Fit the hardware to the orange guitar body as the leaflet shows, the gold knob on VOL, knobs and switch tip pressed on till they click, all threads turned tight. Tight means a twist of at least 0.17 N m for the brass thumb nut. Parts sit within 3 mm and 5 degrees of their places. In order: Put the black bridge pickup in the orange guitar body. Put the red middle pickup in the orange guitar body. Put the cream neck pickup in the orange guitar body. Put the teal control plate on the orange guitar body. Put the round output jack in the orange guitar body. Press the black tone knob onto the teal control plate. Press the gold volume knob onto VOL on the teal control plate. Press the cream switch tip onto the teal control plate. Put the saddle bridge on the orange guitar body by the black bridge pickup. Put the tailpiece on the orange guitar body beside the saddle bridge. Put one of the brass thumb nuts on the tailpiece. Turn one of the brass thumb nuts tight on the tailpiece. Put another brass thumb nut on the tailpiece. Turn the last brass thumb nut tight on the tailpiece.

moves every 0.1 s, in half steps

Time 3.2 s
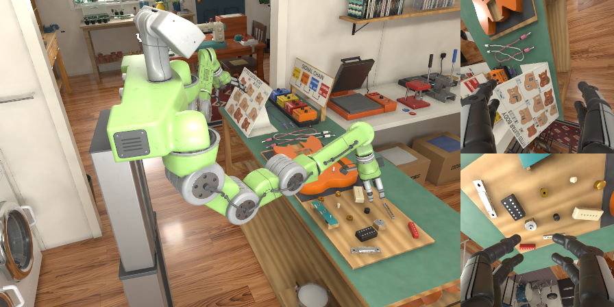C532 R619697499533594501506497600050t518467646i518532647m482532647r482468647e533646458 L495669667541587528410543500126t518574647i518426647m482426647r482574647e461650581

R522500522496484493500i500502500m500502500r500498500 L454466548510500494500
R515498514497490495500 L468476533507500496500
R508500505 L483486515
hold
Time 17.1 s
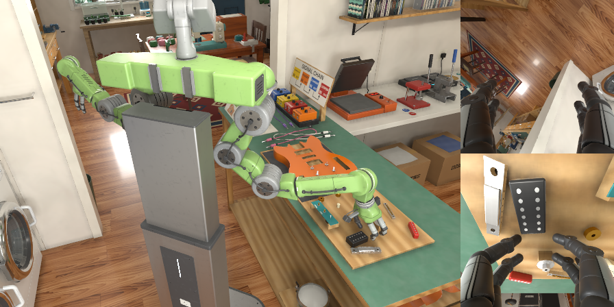C532 R617729485531594512463500593048t518469646i518532647m482532647r482468647e525682498 L318664663500584554446546429126t518574647i518426647m482426647r482574647e373644585

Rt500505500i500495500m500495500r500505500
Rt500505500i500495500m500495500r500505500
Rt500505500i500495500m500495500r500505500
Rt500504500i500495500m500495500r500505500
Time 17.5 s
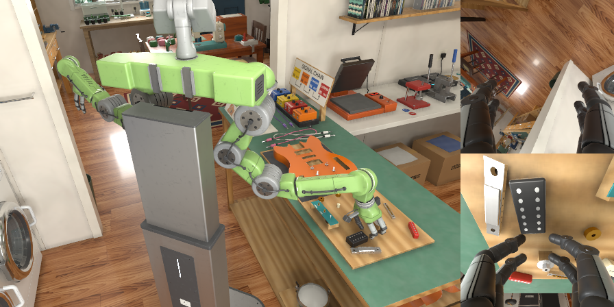C532 R617729485531594512463500593035t518475646i518526647m482526647r482474647e525682498 L318663663500584554446546429126t518574647i518426647m482426647r482574647e373644585

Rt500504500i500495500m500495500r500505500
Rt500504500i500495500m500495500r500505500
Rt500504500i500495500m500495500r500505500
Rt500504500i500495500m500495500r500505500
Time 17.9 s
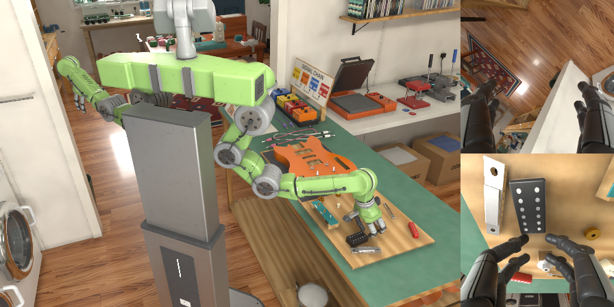C532 R617729485531594512463500593024t518480646i518520647m482520647r482480647e525682498 L318664663500584554446546429126t518574647i518426647m482426647r482574647e373644585

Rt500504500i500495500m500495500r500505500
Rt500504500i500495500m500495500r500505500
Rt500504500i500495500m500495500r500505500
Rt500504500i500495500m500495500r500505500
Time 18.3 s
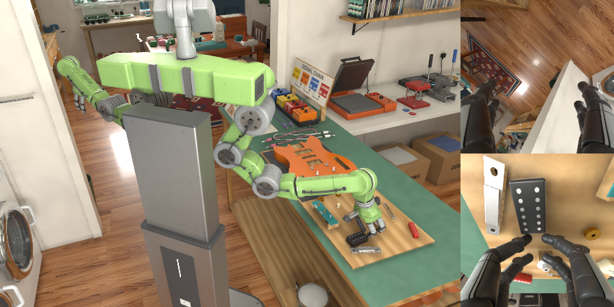C532 R617729485531594512463500593013t518485646i518514647m482514647r482486647e525682498 L318664663500584554446546429126t518574647i518426647m482426647r482574647e373644585

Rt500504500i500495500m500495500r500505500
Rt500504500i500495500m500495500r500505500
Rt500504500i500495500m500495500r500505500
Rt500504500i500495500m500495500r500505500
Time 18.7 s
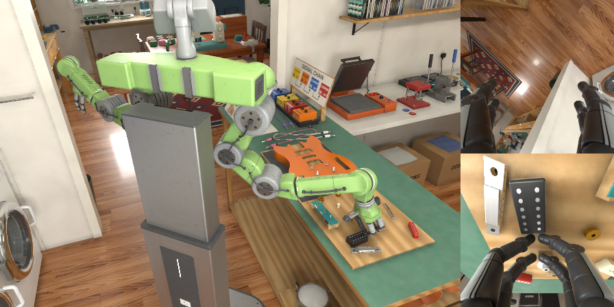C532 R617729485531594512463500593003t518490646i518509647m482509647r482491647e525682498 L318663663500584554446546429126t518574647i518426647m482426647r482574647e373644585

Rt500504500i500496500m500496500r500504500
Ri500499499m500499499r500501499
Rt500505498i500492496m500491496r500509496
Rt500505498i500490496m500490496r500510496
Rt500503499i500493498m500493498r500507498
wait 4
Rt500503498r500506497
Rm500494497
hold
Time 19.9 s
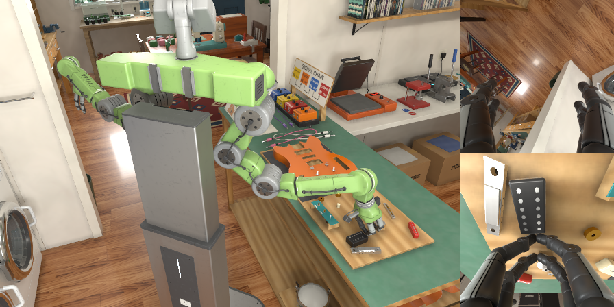C532 R617729485531594512463500593000t518493646i518505646m482506647r482494647e525682498 L318663663500584554446546429126t518574647i518426647m482426647r482574647e373644585

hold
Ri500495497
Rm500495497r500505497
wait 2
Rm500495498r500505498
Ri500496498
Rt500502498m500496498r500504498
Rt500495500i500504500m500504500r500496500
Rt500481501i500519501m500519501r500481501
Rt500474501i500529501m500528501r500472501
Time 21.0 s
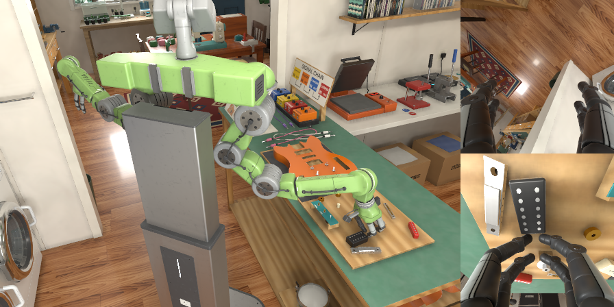C532 R617729485531594512463500593020t518480647i518516647m482517647r482483647e525682498 L318663663500584554446546429126t518574647i518426647m482426647r482574647e373644585

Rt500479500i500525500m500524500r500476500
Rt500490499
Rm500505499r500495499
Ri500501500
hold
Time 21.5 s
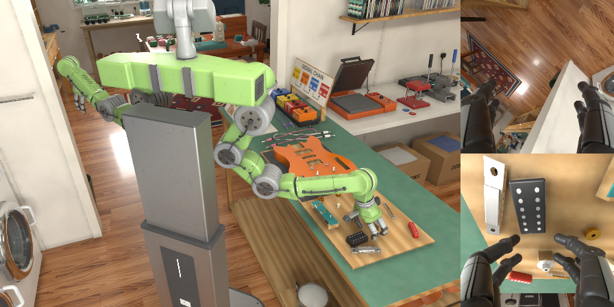C532 R617729485531594512463500593054t518465646i518535647m482535646r482465646e525682498 L318664663500584554446546429126t518574647i518426647m482426647r482574647e373644585

hold
R502484499t500501500
R502466499m500499500r500501500
R501464497
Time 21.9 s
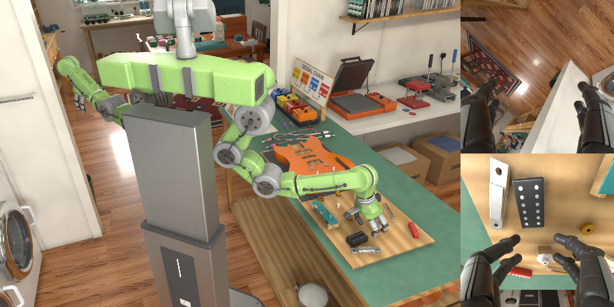C532 R617724485531594512463500593053t518466646i518534647m482535646r482465646e525681498 L318663663500584554446546429126t518574647i518426647m482426647r482574647e373644585

R501468497
R501478497
R502486496
R503498498
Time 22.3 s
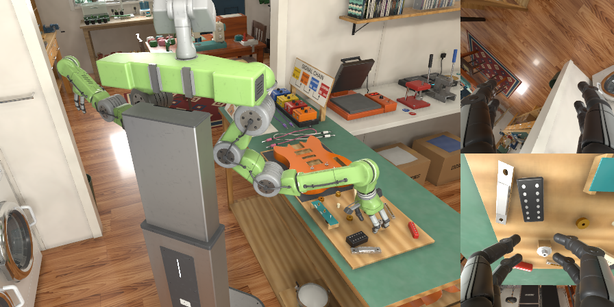C532 R617720485531594512463500593053t518466646i518534647m482534646r482466646e526679498 L318664663500584554446546429126t518574647i518426647m482426647r482574647e373644585

R502504499
hold
hold
hold
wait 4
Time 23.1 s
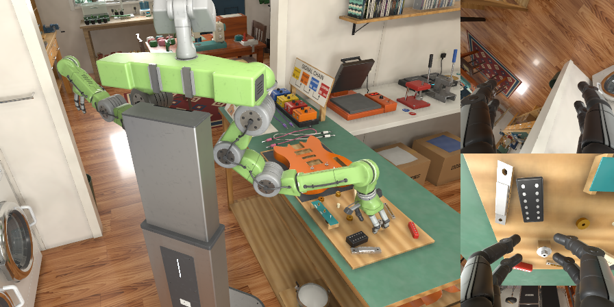C532 R617720485531594512463500593053t518466646i518534647m482534646r482466646e526679498 L318663663500584554446546429126t518574647i518426647m482426647r482574647e373644585

R486498488500498500500
R469494479500496500500
R463496478500494500500
R466498478
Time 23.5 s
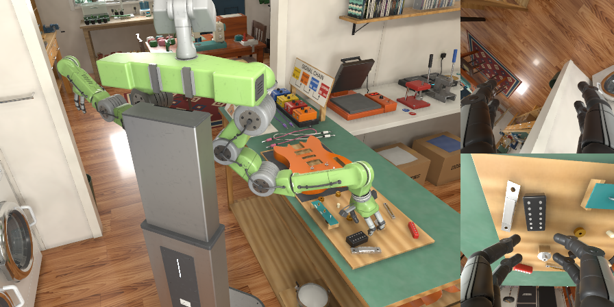C532 R611719481531594513460500592053t518466646i518534647m482534646r482466646e522679499 L318663663500584554446546429126t518574647i518426647m482426647r482574647e373644585

R474502483501496502500
R484504489
R492506491
R496506493
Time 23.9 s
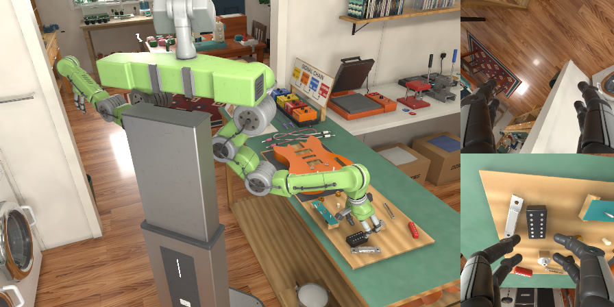C532 R607720479531594514459500591053t518466646i518534647m482534646r482466646e520679499 L318663663500584554446546429126t518574647i518426647m482426647r482574647e373644585

hold
hold
hold
hold
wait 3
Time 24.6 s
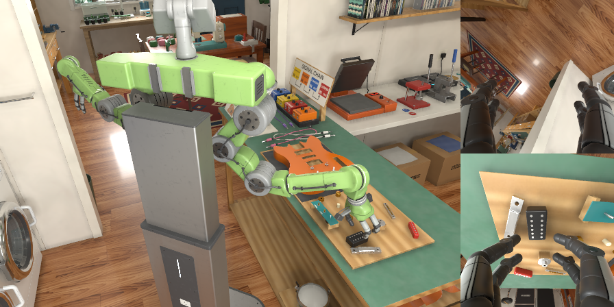C532 R607720479530594514459500591053t518466646i518534647m482534646r482466646e519679500 L318663663500584554446546429126t518574647i518426647m482426647r482574647e373644585

R501520497
R501538497
R502542499
R502534499
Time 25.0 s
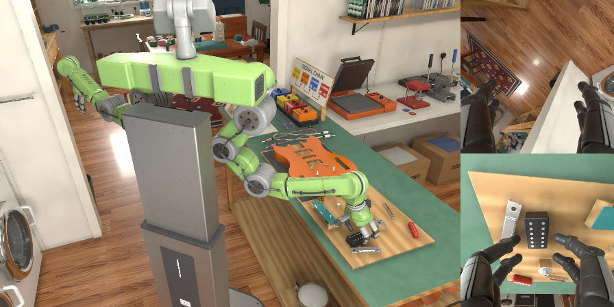C532 R607726479530594514459500591053t518466646i518534647m482534646r482466646e519681500 L318663663500584554446546429126t518574647i518426647m482426647r482574647e373644585

R502520499
hold
hold
hold
Rt500504500i500495500m500495500r500505500
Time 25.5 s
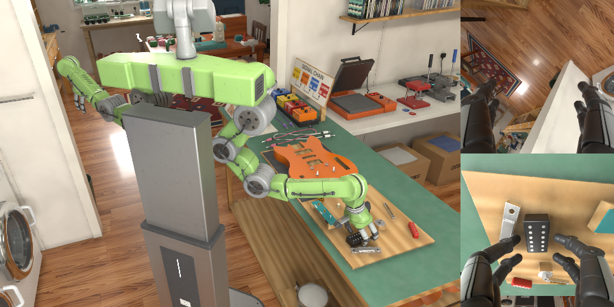C532 R607729479530594514459500591052t518466646i518534647m482534646r482466646e518682500 L318664663500584554446546429126t518574647i518426647m482426647r482574647e373644585

hold
Rt500504500i500495500m500495500r500505500
Rt500504500i500495500m500495500r500505500
Rt500504500i500495500m500495500r500505500
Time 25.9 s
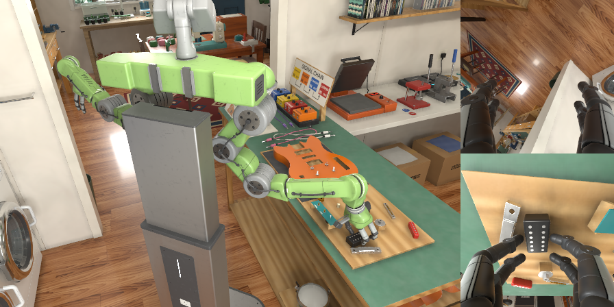C532 R607729479530594514459500591040t518472646i518528647m482528646r482472646e518682500 L318663663500584554446546429126t518574647i518426647m482426647r482574647e373644585

Rt500504500i500495500m500495500r500505500
Rt500504500i500495500m500495500r500505500
Rt500504500i500500499m500495500r500505500
R501502497t500499500m500495500r500505500
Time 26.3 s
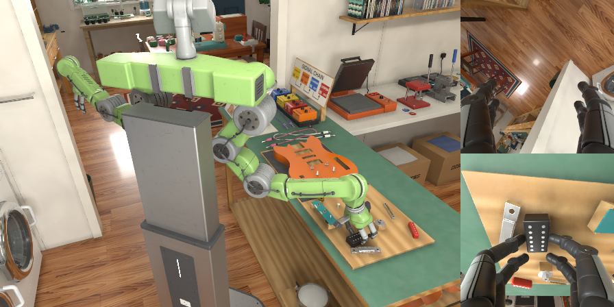C532 R607729479530594514459500591036t518475647i518527647m482522646r482478646e518682500 L318663663500584554446546429126t518574647i518426647m482426647r482574647e373644585

Rm500495500r500505500
Rm500495500r500505500
Rt500501500i500499500m500499500r500501500
Rt500508498i500490498m500489496r500510496
Rt500515496i500481494m500480492r500520492
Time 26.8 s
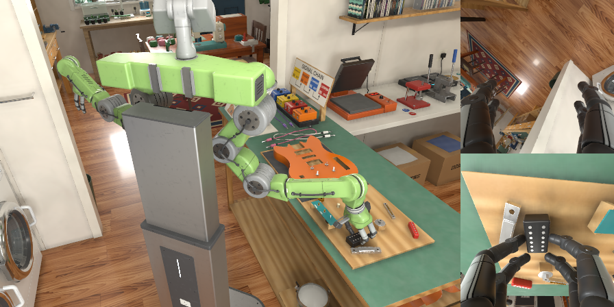C532 R607729479530594514459500591033t518476646i518525646m482520647r482480647e518682500 L318663663500584554446546429126t518574647i518426647m482426647r482574647e373644585

Rt500517494i500476491m500475488r500525488
hold
Ri500477492r500525489
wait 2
R501488497
R502474499
R503454501
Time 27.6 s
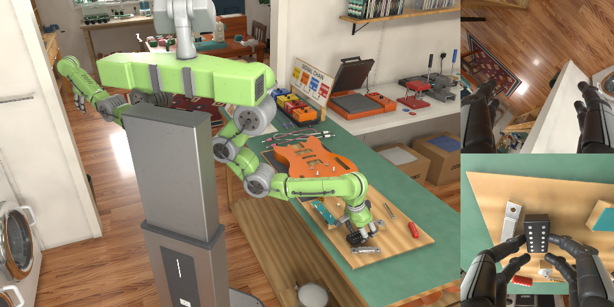C532 R607727479530594514459500591032t518476646i518524646m482520647r482480647e518681500 L318663663500584554446546429126t518574647i518426647m482426647r482574647e373644585

R501438506
R509422523
R518422543500502500500
R533446564
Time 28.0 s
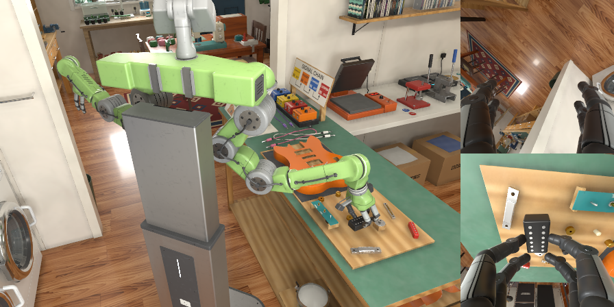C532 R608711484531594513460500592032t518476646i518524646m482520647r482480647e521677500 L318663663500584554446546429126t518574647i518426647m482426647r482574647e373644585

R548476581
R553494589501502502500
R550498591
R542500594
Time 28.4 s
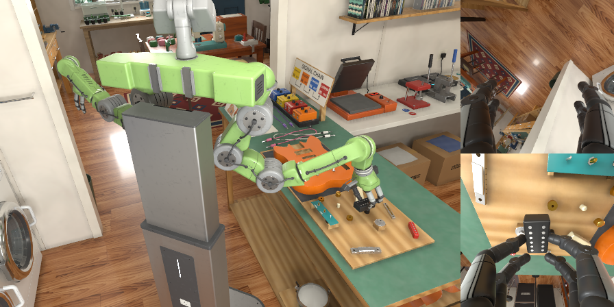C532 R619708504530595512461500592032t518476646i518524646m482520647r482480647e529677500 L318663663500584554446545429126t518574647i518426647m482426647r482574647e373644585

R535500598502502499500
R526500599e526496520
R518498601
R508500603502502499500
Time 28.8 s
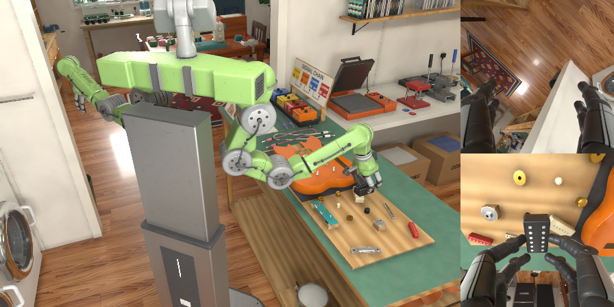C532 R624708526530595512462500593032t518476646i518524646m482520647r482480647e535676505 L318663663500584554446545429126t518574647i518426647m482426647r482574647e373643585

R500500602
R493500602
R483498601
R472500598502502499500
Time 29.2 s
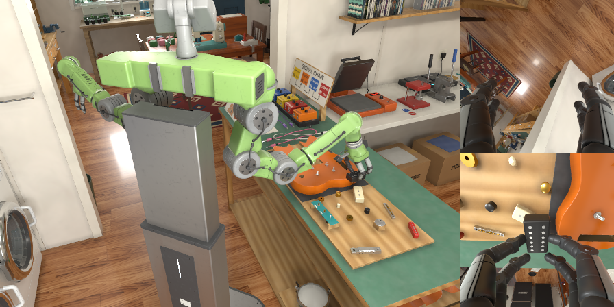C532 R623708546531594512463501593032t518476646i518524646m482520647r482480647e538676512 L318664663500584554446545429126t518574647i518426647m482426647r482574647e373643585

R463498594
R454498590503502501500
R446498586
R438500579
